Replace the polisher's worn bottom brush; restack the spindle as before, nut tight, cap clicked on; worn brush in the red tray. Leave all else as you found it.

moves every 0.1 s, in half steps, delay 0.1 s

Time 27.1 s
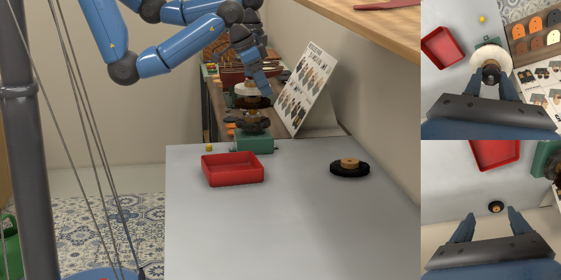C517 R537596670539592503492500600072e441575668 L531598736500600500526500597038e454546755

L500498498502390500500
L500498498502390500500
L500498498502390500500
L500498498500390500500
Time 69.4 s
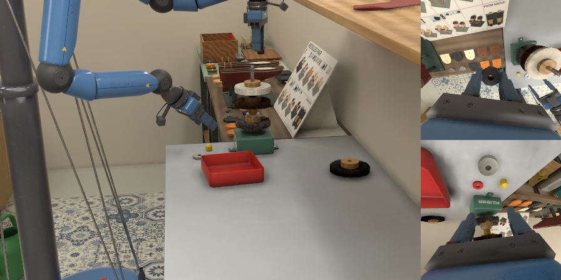C517 R498629723558571540443500582070e398576656 L539586781500600500472500404038e460540776

R556410515500506500500
R556410515500506500500
R556410515500506498500
R560416518500506498500
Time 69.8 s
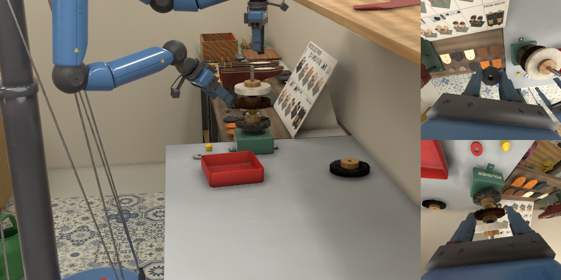C517 R511609727560570538447500585070e408578663 L539586781500600500472500404038e460540776

R568440528500504500500
R574468537
R572498539
R564516537
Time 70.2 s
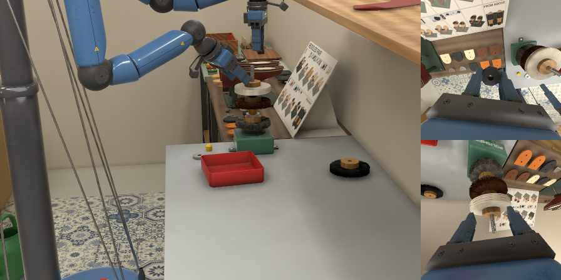C517 R527601734561571536449500586070e424578673 L539586781500600500472500404038e460540776

R546516527
R524508515
R509502506
hold
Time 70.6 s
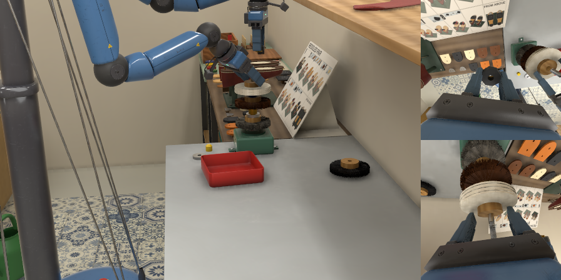C517 R534604738561571536449500586070e430577676 L539586781500600500472500404038e460540776

hold
R498500500500502500460
R500500500500502500460
R500500502500500500460
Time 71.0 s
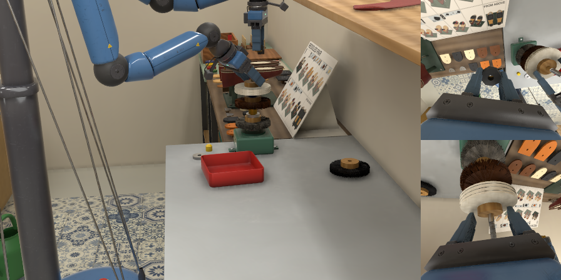C517 R534604738561570536449500586066e430577676 L539586781500600500472500404038e460540776

R500500500500500500460
R498498500500500500460
R498498500500500500490
R500498500500500500490
R500500500500500500490
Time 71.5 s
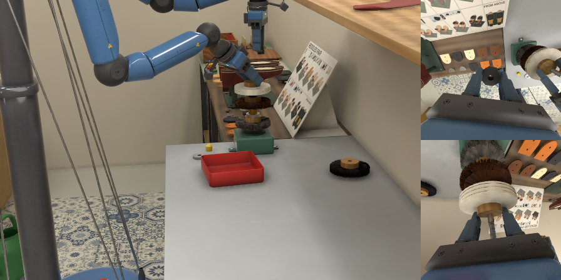C517 R534604738561571536449500586048e430577676 L539586781500600500472500404038e460540776

hold
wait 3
R500482500
R500462500
R502438502
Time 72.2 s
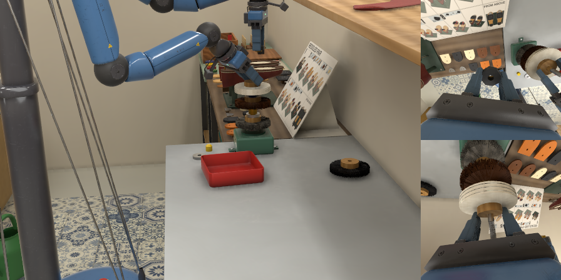C517 R534601738561571536449500586048e431577677 L539586781500600500472500404038e460540776

R500416502
R500408500
R501414496
R500436480
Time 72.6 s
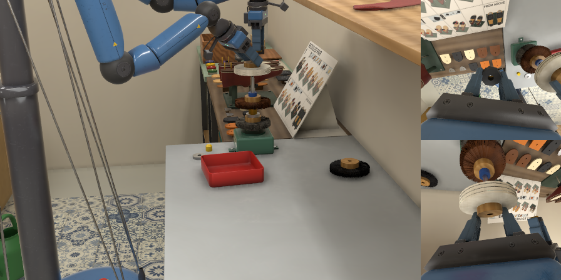C517 R534584738561571536449500586048e436576680 L539586781500600500472500404038e460540776

R498462459
R500488429
R500504408
R498518406500504500500
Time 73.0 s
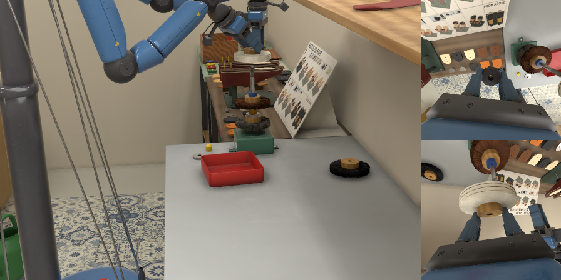C517 R534577726561571536449500586048e434577676 L539586781500600500472500404038e460540776

R499528414500510500500
R500540418500518500500
R500550416498524500500
R501558414498526500500
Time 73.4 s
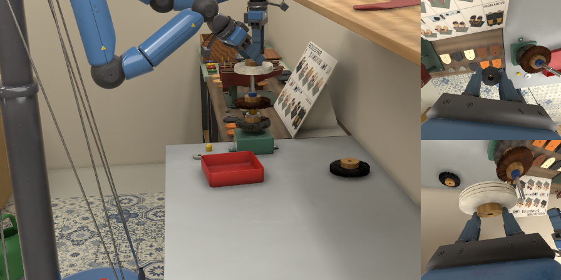C517 R533584706564571530458499591048e425578670 L539586781500600500472500404038e460540776

R499560412500526500500
R499560410500526500500
R499560410500526500500
R499560410498526500500
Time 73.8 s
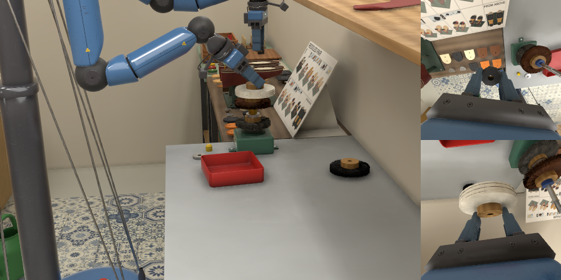C517 R533598687569571517476499597048e416579668 L539586781500600500472500404038e460540776

R497560412498526500500
R499560412500526500500
R499560412500526500500
R499560412498526500500
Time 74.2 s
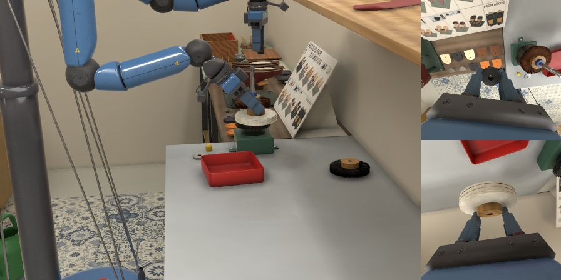C517 R533612667571571503496499600048e412579669 L539586781500600500472500404038e460540776

R497560410498526500500
R497560410500526500500
R497558412500526500500
R498556418500526500500
